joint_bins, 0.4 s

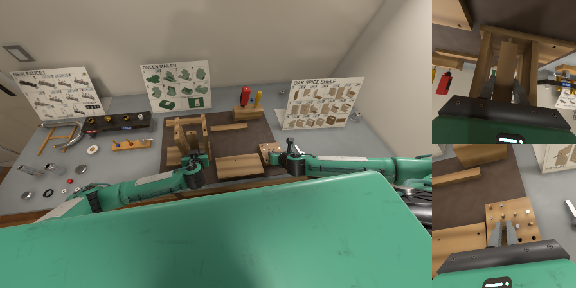R joints 30 73 -83 122 -7 -49 -86, 441 -366 69, 67 -1 -75, -2 -100 -1, 11. L joints 32 26 -83 120 -19 -91 82, 473 36 143, 82 -1 -58, 1 100 0, 39. Torso joints 845. Base. Head -9 58. Camera 122 -12 761, 52 -8 -85, -15 -99 0

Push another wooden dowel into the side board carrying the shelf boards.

128 128 128 128 129 128 128 0 126 127 127 123 126 132 130 69 128 128 128 128 128 128
